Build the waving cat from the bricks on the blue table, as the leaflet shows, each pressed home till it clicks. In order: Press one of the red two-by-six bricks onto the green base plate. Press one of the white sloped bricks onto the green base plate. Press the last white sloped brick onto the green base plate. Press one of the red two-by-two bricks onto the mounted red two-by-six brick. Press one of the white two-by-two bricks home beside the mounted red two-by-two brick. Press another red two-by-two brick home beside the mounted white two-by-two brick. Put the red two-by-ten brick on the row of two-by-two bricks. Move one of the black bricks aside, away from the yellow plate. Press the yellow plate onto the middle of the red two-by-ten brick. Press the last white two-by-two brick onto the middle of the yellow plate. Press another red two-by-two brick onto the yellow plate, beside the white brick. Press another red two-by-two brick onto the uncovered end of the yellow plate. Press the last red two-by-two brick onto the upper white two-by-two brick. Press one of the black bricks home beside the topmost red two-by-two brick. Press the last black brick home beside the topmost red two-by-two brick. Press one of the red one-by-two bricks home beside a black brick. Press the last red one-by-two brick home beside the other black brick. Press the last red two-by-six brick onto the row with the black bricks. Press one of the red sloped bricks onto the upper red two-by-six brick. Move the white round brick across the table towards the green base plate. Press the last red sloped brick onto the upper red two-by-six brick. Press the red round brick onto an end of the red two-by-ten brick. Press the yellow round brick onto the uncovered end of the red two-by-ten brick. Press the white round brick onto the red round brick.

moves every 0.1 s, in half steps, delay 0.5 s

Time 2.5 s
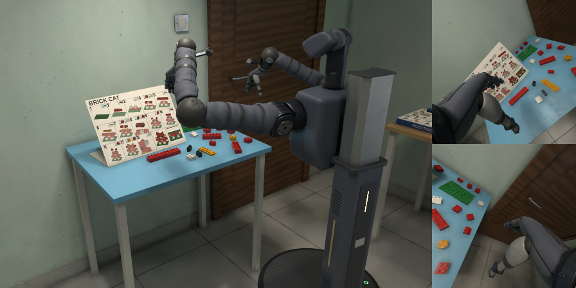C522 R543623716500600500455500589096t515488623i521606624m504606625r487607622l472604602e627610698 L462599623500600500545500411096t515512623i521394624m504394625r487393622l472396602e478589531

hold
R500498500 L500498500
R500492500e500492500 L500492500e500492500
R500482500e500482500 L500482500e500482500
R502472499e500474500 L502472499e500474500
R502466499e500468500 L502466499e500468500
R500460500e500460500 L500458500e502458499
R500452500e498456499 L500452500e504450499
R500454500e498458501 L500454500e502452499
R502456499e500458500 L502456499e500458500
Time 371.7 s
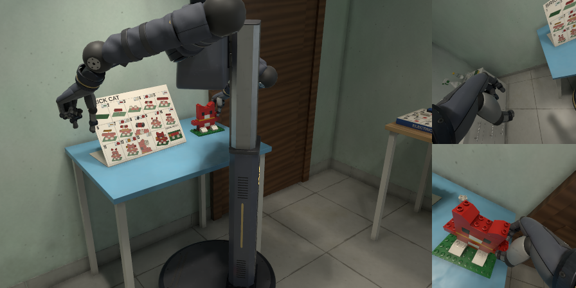C522 R495658739483598490447499585023t515524624i523562625m506563624r490543556l478542551e550590656 L408586495500600500588500452031t515485624i515422625m506457574r490460566l479460559e502513470

R499502498t500498500i500501500m500501500
R499502498t500497500i500503500m500502500
Rt500498500i500504500m500504500
R502496499500498500500t500495500i500510500m500509501r500499502l500499501
R514478506500494500500t500492500i500514500m500516501r500498504l500499504
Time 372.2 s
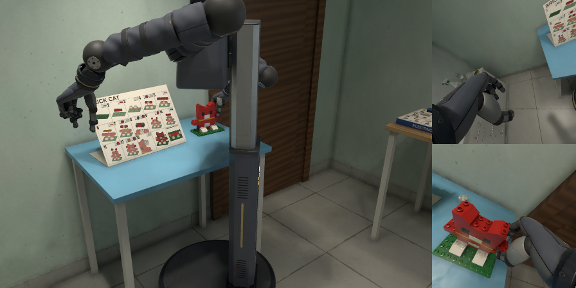C522 R495658739483598490447499585024t515524624i523562625m506563624r490543556l478542551e550590656 L408585495500600500588500452031t515485624i515422625m506457574r490460566l479460559e502513470

R529462513500488500500t500494500i500511500m500511501r500499503l500499503
R538462502500476500500t500497500m500505500r500499507l501499505
R541470484500468500500l501499504
R541486455500464500500t500501500r500499505l501499504
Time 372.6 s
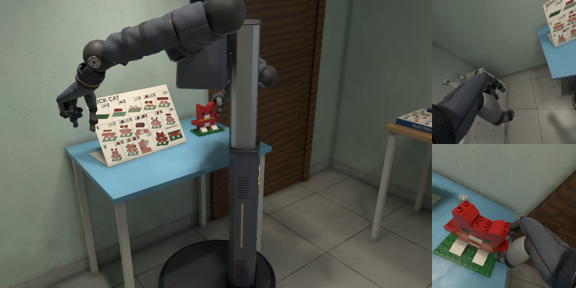C522 R495658739483598489447500585031t515520624i523566625m506567624r490543556l478542551e550590656 L408585495500600500588500452031t515485624i515422625m506457574r490460566l479460559e502513470

R541500432500464500500e512482461
R534510430500464500500
R525516441498462501500l500500501
R519518451498462501500
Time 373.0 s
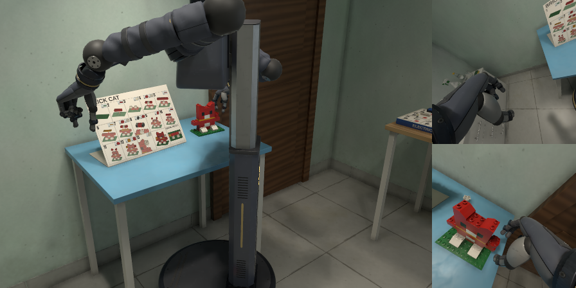C522 R501651739485598487436500577050t515514624i523578625m506579625r490541562l478540556e555583658 L408585495500600500588500452031t515485624i515422625m506457574r490460566l479460559e502513470

R515518456498462501500
R511516459500464500500
R510514462500464500500
R508514464500462500500
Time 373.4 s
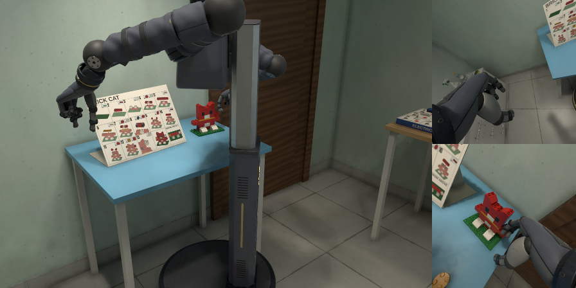C522 R509651726489598484418500557049t515515624i523578625m506579625r490540566l479539559e558578652 L408585495500600500588500452031t515485624i515422625m506457574r490460566l479460559e502513470

R507514467500462500500
R506514469499464498500
R506514469498464499500
R506512471498464501500
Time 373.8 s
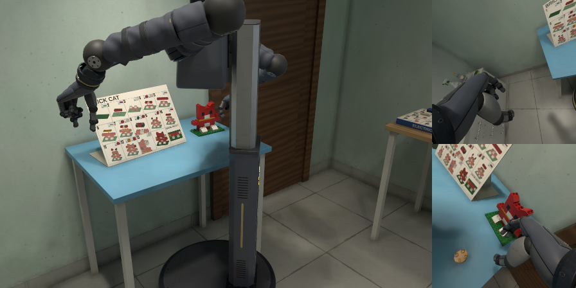C522 R512655716493598481405500532049t515515624i523578625m506579625r490540566l478539560e559577651 L408585495500600500588500452031t515485624i515422625m506457574r490460566l479460559e502513470

R504512472500464500500
R505512474500464500500
R505512474500464500500
R503514474500464500500
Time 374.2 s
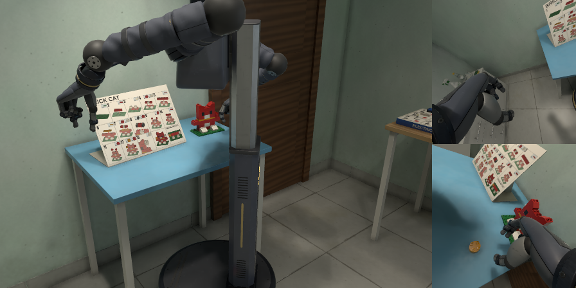C522 R514658709499598480400500504049t515515624i523578625m506579625r490540566l478539560e559576653 L408585495500600500588500452031t515485624i515422625m506457574r490460566l479460559e502513470

R503514474500462500500
R502514477500464500500
R502516479500466500500
R501518483500472500500
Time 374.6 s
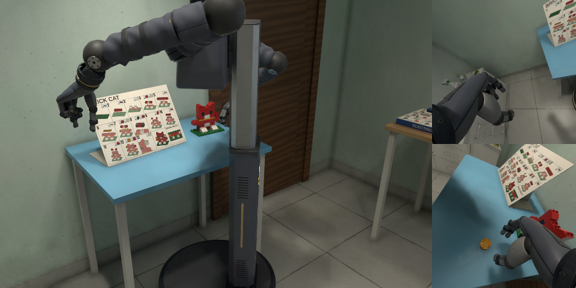C522 R515660703504598480403500477049t515515624i523578625m506579625r490540566l478539560e560576657 L408585495500600500588500452031t515485624i515422625m506457574r490460566l479460559e502513470

R502516487500478500500
R500510492
R499504498
hold
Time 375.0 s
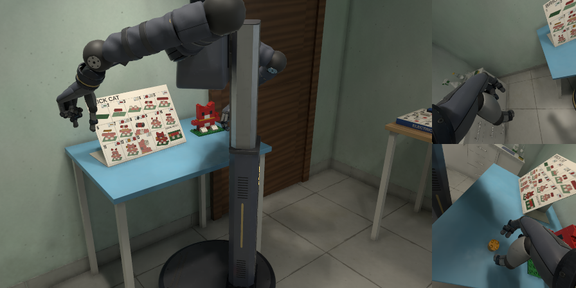C522 R516663697509598483413500451049t515515624i523578625m506579625r490540566l478539560e560575661 L408585495500600500588500452031t515485624i515422625m506457574r490460566l479460559e502513470

hold
R500512500499498498500t500505500i500495500m500496500
R499524498
R499528498500498500500t500505500m500496500
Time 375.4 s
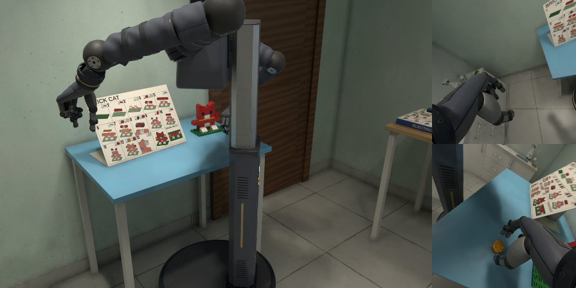C522 R516666695511598484420500440049t515515624i523578625m506579625r490540566l478539560e559576663 L408585495500600500588500452031t515485624i515422625m506457574r490460566l479460559e502513470

R500526500t500504500i500495500m500496500
R500522500t500504500m500496500
R500514500t500504500i500496500m500496500
R500506500t500504500i500495500m500496500
Rt500504500m500496500
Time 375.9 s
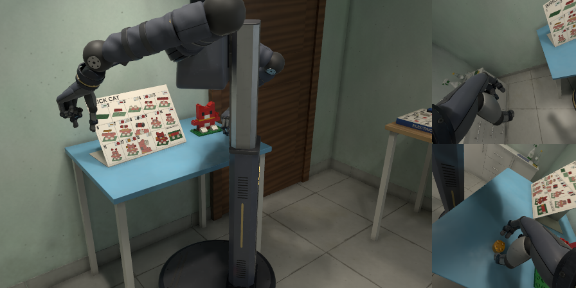C522 R517669695512598484420500440042t515518624i523575625m506576625r490540566l478539560e558578664 L408585495500600500588500452031t515485624i515422625m506457574r490460566l479460559e502513470

Rt500505500i500495500m500496500
R500496500t499500500i501500500m500496501
R498472501500498500500t500502499i500499500m501500500
R492448502500494500500t500507498i500497499m500499499r500500499l500500499
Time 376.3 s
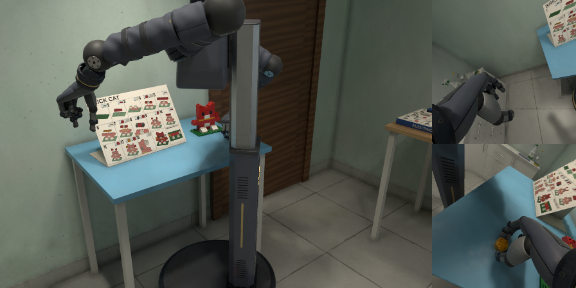C522 R517673694512598484421500439033t515523625i523570625m506571625r490540566l478539560e556580665 L408585495500600500588500452031t515485624i515422625m506457574r490460566l479460559e502513470

R478454504500482500500t501512497i499495499m500497498r500500497l501500497e502496506
R462470507498470501500t501509499i499496499e482526511
R453480511498464501500t501509499i499495499r500500497l501501497e471542517
R453484511499462498500t501508498m500496498r500500497l501501498e466542520
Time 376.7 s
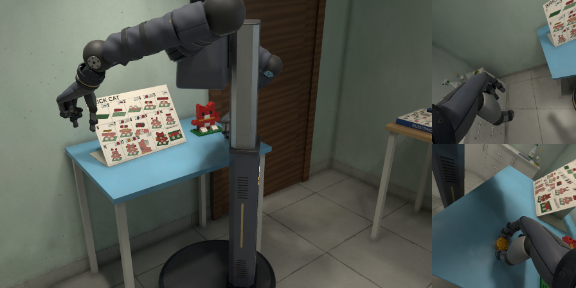C522 R516673694512598484421500439027t515525625i524566626m506567625r490540566l478539560e556580665 L408585495500600500588500452031t515485624i515422625m506457574r490460566l479460559e502513470

R453484511499462498500t501509498l501500498e470530534
R455484509500462500500r500500497l500500498
R455486509500464500500m500496499l500500498
R454486507500464500500r500501497l500500498
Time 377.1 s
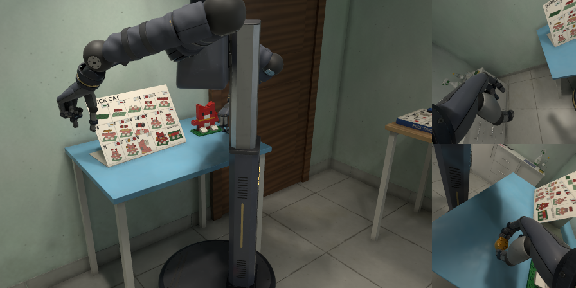C522 R512664695514598486429500429026t515526624i524566625m506568625r490540563l479539557e556580666 L408585495500600500588500452031t515485624i515422625m506457574r490460566l479460559e502513470

R454486507498464501500t501510498l500501498e474498563
R455486509498464501500m500495499r500501498
R454486507500462500500t501511497i499494498r500501498l500501499
R454486507500462500500l500501499
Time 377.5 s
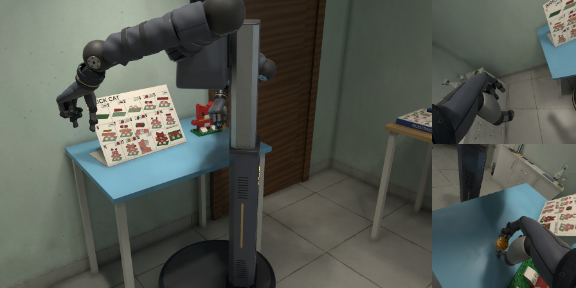C522 R502661698518598490452500412026t515526624i524566626m506568624r490540560l479540555e550586673 L408585495500600500588500452031t515485624i515422625m506457574r490460566l479460559e502513470

R454486507500464500500m500495498r499501499e460498557
R452486507501464502500r499502499e460484570
R453484509499464502500e454476573
R452482514499464502500e447470576
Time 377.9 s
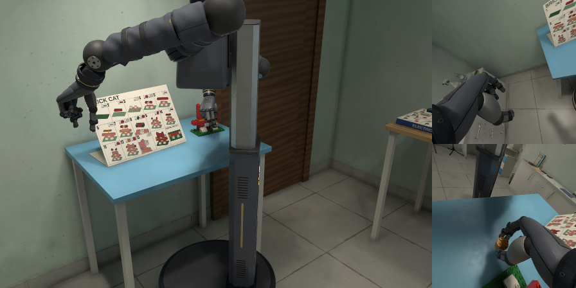C522 R492658700520598495478500402026t515527624i524566626m506568625r490541558l479541552e545586686 L408585495500600500588500452031t515485624i515422625m506457574r490460566l479460559e502513470

R449482531499464502500e437466576
R448484550499462502500e426460577
R454490557500464500500e424460570
R462496555500466500500
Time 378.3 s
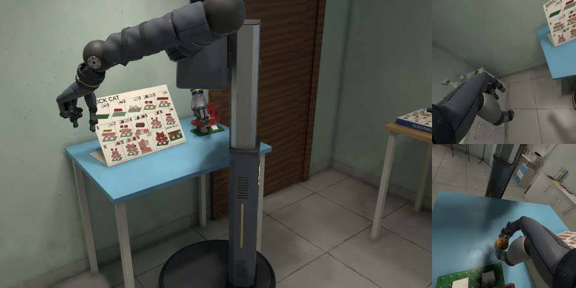C522 R482655701520598502506500400025t515526624i524566625m506567625r490542556l478542551e536585699 L408585495500600500588500452031t515485624i515422625m506457574r490460566l479460559e502513470

R478504546501472498500
R491510534501480498500
R497508518500488500500
hold
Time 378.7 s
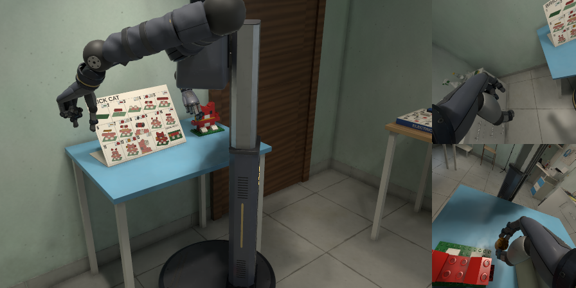C522 R471651708517598506534500406025t515526624i524566625m506567625r490543556l478542551e522578716 L408585495500600500588500452031t515485624i515422625m506457574r490460566l479460559e502513470

R500502500
hold
hold
hold
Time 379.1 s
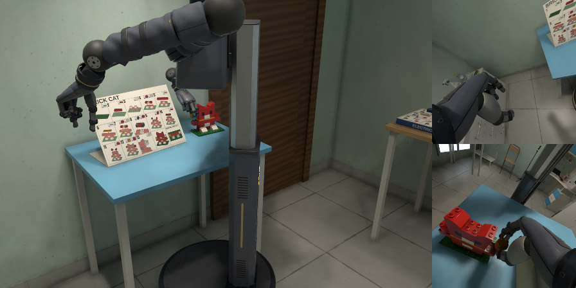C522 R466652719517598510553499415025t515526624i524566625m506567625r490543556l478542551e511575723 L408585495500600500588500452031t515485624i515422625m506457574r490460566l479460559e502513470

R502504499500502500500t502520494i499490497m499491496r500500501
R504510499500504500500t504532488i498484495m499485494l501500501
R504514499t504536485i498482494m499483493
R500514500i497482494m500483493l501500500
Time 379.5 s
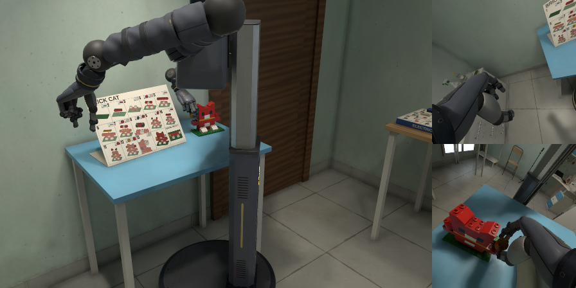C522 R465652719517598510555500416025t515526624i524566625m506567625r490543556l478542551e511575723 L408585495500600500588500452031t515485624i515422625m506457574r490460566l479460559e502513470

R498510501r500500499l500500499
R500506500i497482494
R502504499
hold
hold
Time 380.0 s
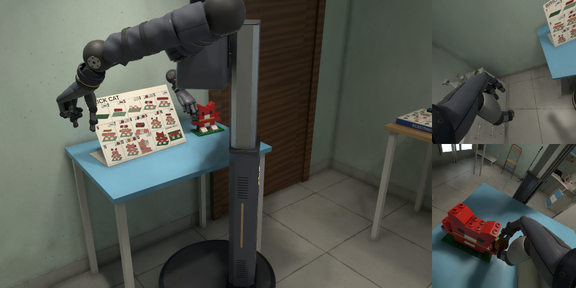C522 R466654719517598510553500415023t516528624i524565625m505567624r490543557l479542552e511576722 L408585495500600500588500452031t515485624i515422625m506457574r490460566l479460559e502513470

hold
R506500507
R513500511
R513500509502498499500
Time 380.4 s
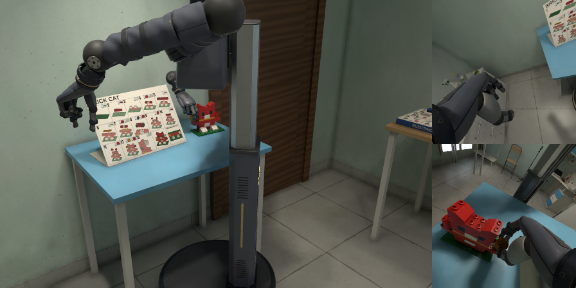C522 R466656719517598510553500415023t516528624i524566625m506567624r490543556l478542551e510577722 L408585495500600500588500452031t515485624i515422625m506457574r490460566l479460559e502513470

R507500504
hold
R501502502
R501504502
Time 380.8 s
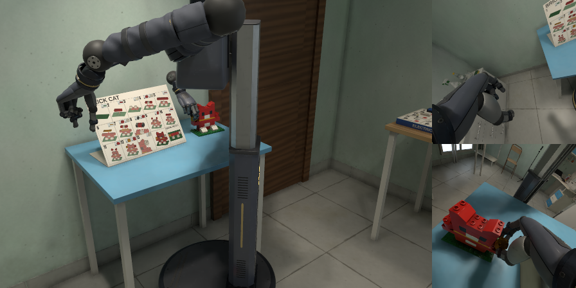C522 R467656720517598510553500415023t516528624i525565625m506567624r490543556l478542551e511577722 L408585495500600500588500452031t515485624i515422625m506457574r490460566l479460559e502513470

R500506500
hold
R502502499
R500502500
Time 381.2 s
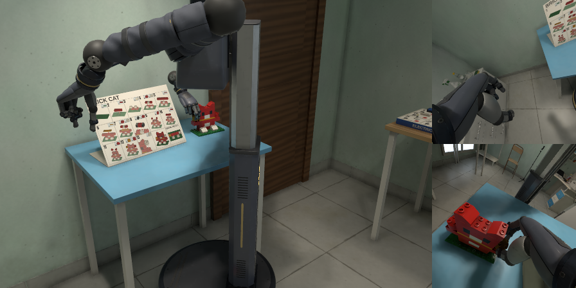C522 R468656721517598511554500416023t516528624i525565625m506567624r490543556l478542551e512576722 L408585495500600500588500452031t515485624i515422625m506457574r490460566l479460559e502513470

R498500499
R498500501
R501502504
R501508504
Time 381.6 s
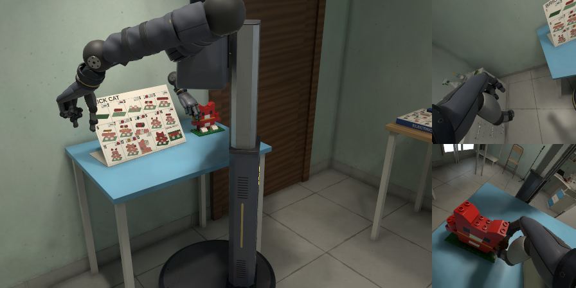C522 R468657721517598511554500416023t516528624i525565625m506567624r490543556l478542551e511576722 L408585495500600500588500452031t515485624i515422625m506457574r490460566l479460559e502513470

R502516499
R502522499
R502526501
R502526501
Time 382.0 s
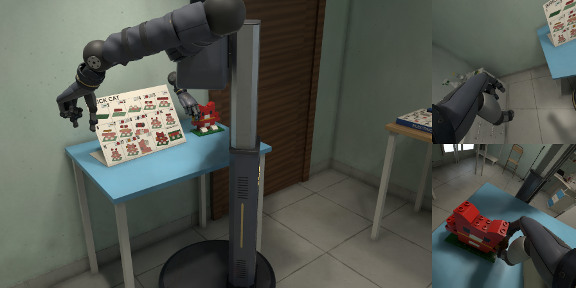C522 R468657721517598511554500416023t516528624i525565625m506567624r490543556l478542551e511576722 L408585495500600500588500452031t515485624i515422625m506457574r490460566l479460559e502513470

R502524501
R502518501
R502512501
R502508499
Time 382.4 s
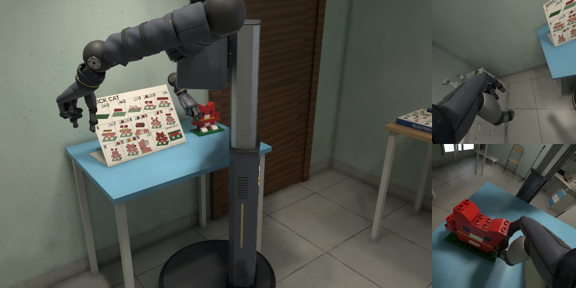C522 R468658721517598511554500416023t516528624i525565625m506567624r490543556l478542551e511577722 L408585495500600500588500452031t515485624i515422625m506457574r490460566l479460559e502513470

R502506499
hold
hold
R502504499t501519494i498491497m500491497
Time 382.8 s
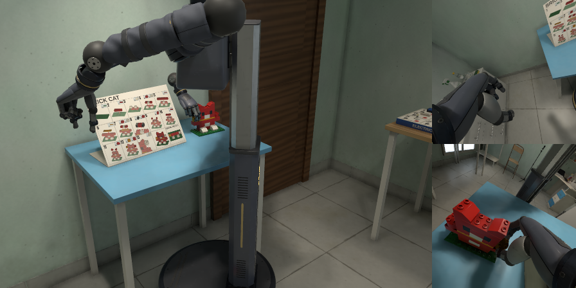C522 R468658721517598511554500416023t516528624i525565625m506566624r490543556l478542551e510577722 L408586495500600500588500452031t515485624i515422625m506457574r490460566l479460559e502513470

R500502500t501500500i500499500m500499500
R500502500t500499500i500502500m500501500
Rt500498500i500503500m500503500
Rt500497500i500504500m500504500
R502500499t500493500i500507500m500508500r500499502l500499501
R503492497t499493500i499505500m500506501r500499504l501497503
R503488495t499496500m500502501l501498505
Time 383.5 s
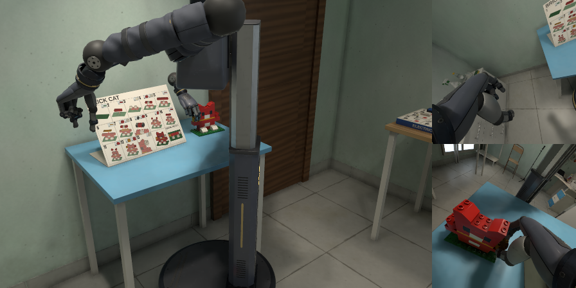C522 R468658721517598511554500416025t516527624i525566625m506567624r490543556l478542551e511577722 L408585495500600500588500452031t515485624i515422625m506457574r490460566l479460559e502513470

R503492497i499501500r500499506
Rm500499500l500500502
Rr500499505l500500502
Rr500499503
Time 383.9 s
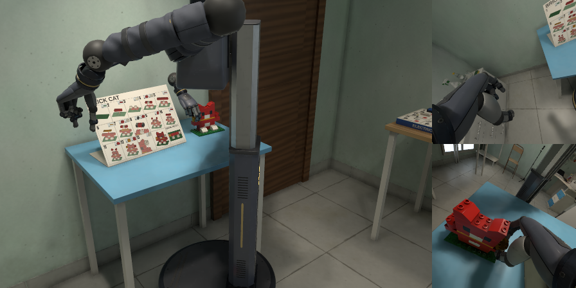C522 R468658721517598511554500416034t516523624i525571625m506572624r490542556l478541551e511577722 L408585495500600500588500452031t515485624i515422625m506457574r490460566l479460559e502513470

Rt500504500i500496500m500496500l501500503
Rt500505500m500495500r500500501
Ri500496500m500495500
Rt500501500i500496500m500495500l500500501
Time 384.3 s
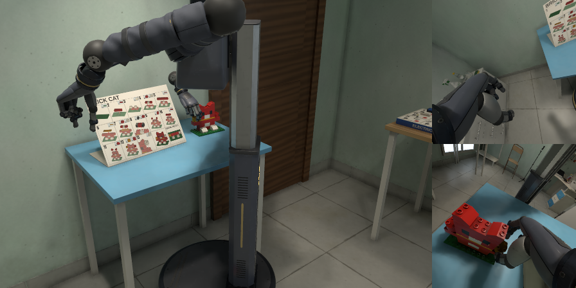C522 R469657720517598511554500416040t515519624i524574625m506574625r490541563l479539556e512575722 L408585495500600500588500452031t515485624i515422625m506457574r490460566l479460559e502513470

Rt500498500i500496500m500495500
Ri500496500m500495500
Ri500496500m500498500
Ri500496500m500501500
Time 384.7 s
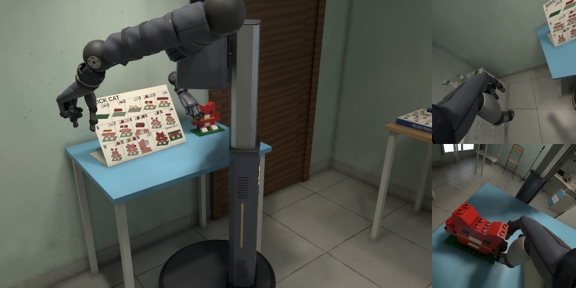C522 R469657720517598511554500416035t515521624i524571625m506571625r490540566l479539559e512575722 L408585495500600500588500452031t515485624i515422625m506457574r490460566l479460559e502513470

Ri500496500
Ri500496500
Rt500502500i499500500m500499500
Rt501515497i499495498m500493497r500500498l500500499
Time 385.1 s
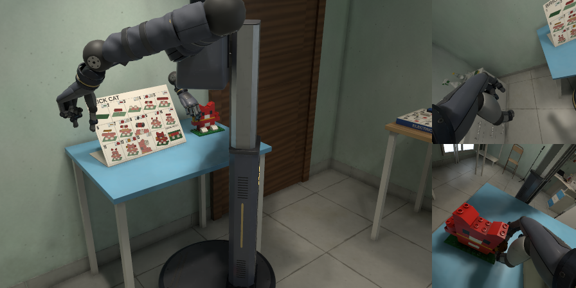C522 R469657720517598511554500416030t515521624i524566625m506566625r490540566l479539559e512575722 L408585495500600500588500452031t515485624i515422625m506457574r490460566l479460559e502513470

Rt502524495i498491497m500489496r500500497l501500497
Rt501517496i499492497m500492497
Rt501519495i499490497m499491497r500500497l501501497
Rt502523494i499488496m499489496r500500497l501500498
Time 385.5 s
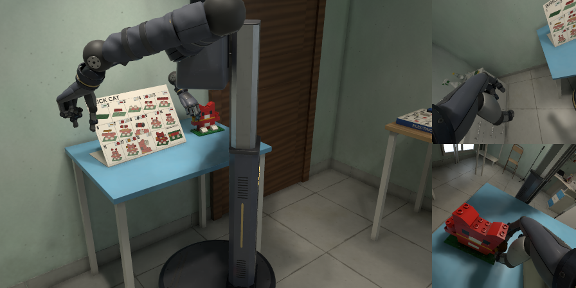C522 R469657720517598511554500416029t515520624i524562626m506566625r490540566l479539559e512575722 L408585495500600500588500452031t515485624i515422625m506457574r490460566l479460559e502513470

Rt502525492i498487495m499488495l500500498
Rt502526492i498486495m500487495r500500497l500500498
Rl500500498
Rt502526492r500501497l500501498
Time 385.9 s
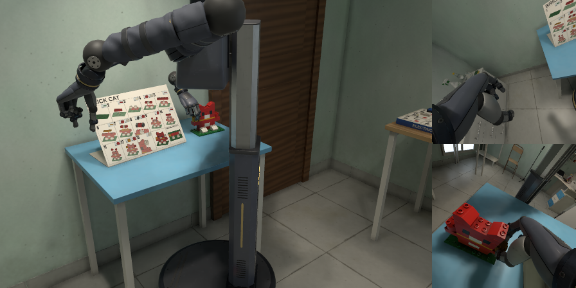C522 R469657721517598511554500416025t515524624i523562625m507564625r490540563l479539557e512575722 L408585495500600500588500452031t515485624i515422625m506457574r490460566l479460559e502513470

R500498500
R500496500t502530490i497484495m499485494r500501498l500501498
Rt502529490i497485495m499486494r500501498
Rt502527492i497486496m499487495l500501499
R500498500i498487495r499501499l500501499
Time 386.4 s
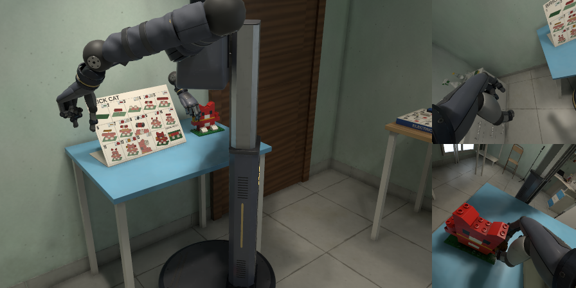C522 R469657720517598511554500416024t515524624i524562625m506564625r490540560l479540554e512575722 L408585495500600500588500452031t515485624i515422625m506457574r490460566l479460559e502513470

Rr499501499
hold
hold
hold
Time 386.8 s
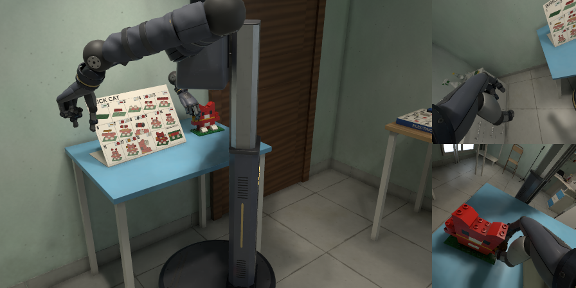C522 R469656720517598511554500416024t515524624i524561625m507563625r490541557l478541552e512575722 L408585495500600500588500452031t515485624i515422625m506457574r490460566l479460559e502513470

R500502500
R500506500
R500508500
R500508500t503529490i497486495m499486494r500501500
R500506500t503532488i497485494m499485493
R500502500t504536486i496483493m499483492
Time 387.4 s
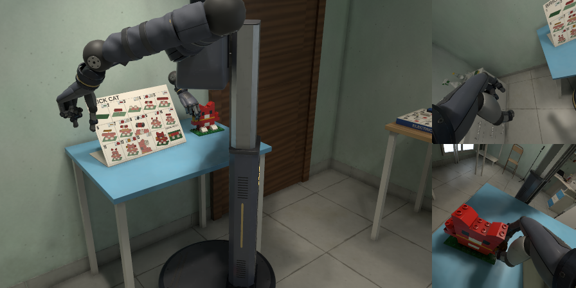C522 R469656721517598511554500416024t515524624i524561625m506564625r490542556l478542551e512575722 L408585495500600500588500452031t515485624i515422625m506457574r490460566l479460559e502513470

Rt504537485i496482493m499482492
hold
hold
hold
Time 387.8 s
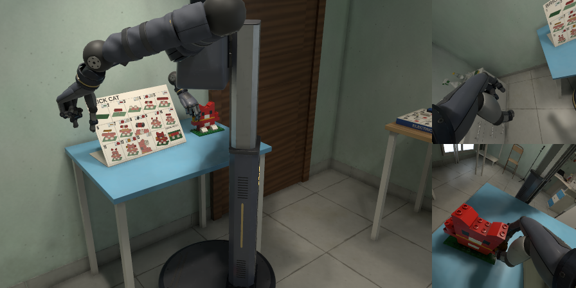C522 R469657720517598511554500416023t515524624i524561625m506563625r490543556l478542551e512576722 L408585495500600500588500452031t515485624i515422625m506457574r490460566l479460559e502513470

hold
R500502500t502520495i499490497m500491496
R500500500t500499500i500499500m500499500
Rt500498500i500501500m500501500
Rt500498500i499503500m500502500
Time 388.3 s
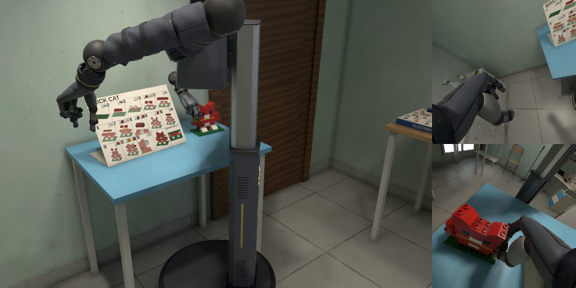C522 R469657721517598511554500416023t515524624i523561625m506563625r490543556l478542551e512575722 L408585495500600500588500452031t515485624i515422625m506457574r490460566l479460559e502513470

Rt500498500i499504500m500504500
R498496499t500495500i500510500m500508500r500499502l500499501
R490480495500506500500t500490500i501515500m500513500r500497503l501497503
R483468492500512500500t500494500i501512500r500498506l501498505
R481472493498524501500m500506500r500499504
R481482499498534501500t500501500l500500502
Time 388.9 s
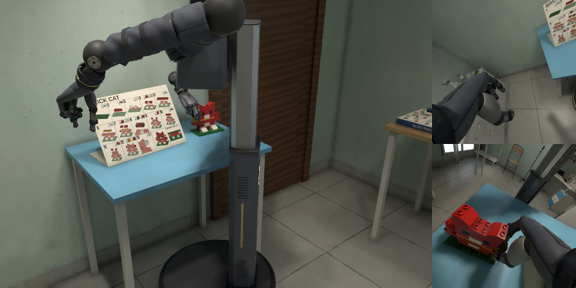C522 R469656721517598511554500416028t515521624i523563626m506565625r490543556l478542551e512575722 L408585495500600500588500452031t515485624i515422625m506457574r490460566l479460559e502513470

R483492505500538500500r500500502l500501503
R480496510500538500500r500500502
R481498512500538500500r500500502
R481498512500538500500r500500502l500500501
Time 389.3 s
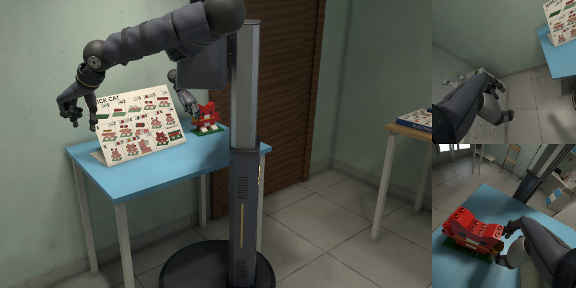C522 R467653720517598510551500414049t515514625i523577626m506577625r490540559l479539554e512574723 L408585495500600500588500452031t515485624i515422625m506457574r490460566l479460559e502513470

R481500512500538500500r500500502
R481500514500538500500r500500502l500499501
R482502516500538500500
R481502514501538502500
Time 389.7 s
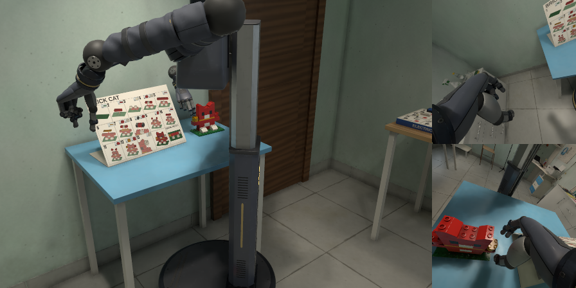C522 R463650720519598505525500403049t515514625i524579626m506579625r490541563l478540557e513576722 L408585495500600500588500452031t515485624i515422625m506457574r490460566l479460559e502513470

R483504513502538501500l501500501
R484504515502538499500
R484504515500538500500
R483504513500536500500
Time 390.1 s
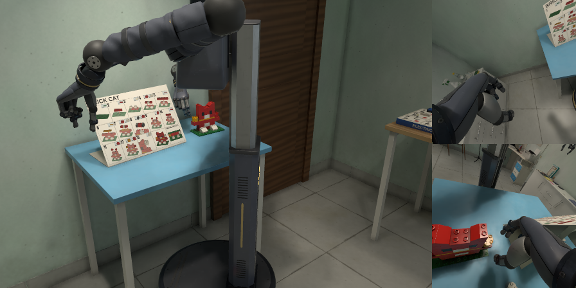C522 R459650723520598499497500400049t515514625i524579626m506579625r490540565l478540559e514579720 L408585495500600500588500452031t515485624i515422625m506457574r490460566l479460559e502513470

R483504513500536500500
R483504513501538502500
R483506513501538502500
R483506513500538500500
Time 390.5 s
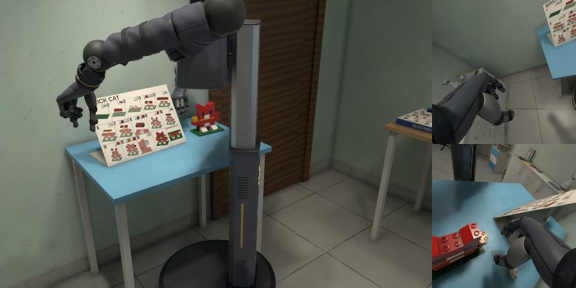C522 R454651726519598493465500407049t515514625i524579626m506579625r490541566l479539560e515582717 L408585495500600500588500452031t515485624i515422625m506457574r490460566l479460559e502513470

R483506513500538500500
R485508513500538500500
R485508513502538499500
R485508513502538499500
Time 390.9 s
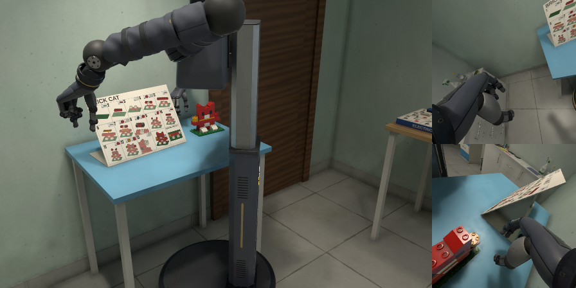C522 R451651729516598488443500418049t515514625i524579626m506579625r490541566l479539560e516584715 L408585495500600500588500452031t515485624i515422625m506457574r490460566l479460559e502513470

R485508513500538500500
R484510511501538502500
R482510511501538502500
R484510511500538500500
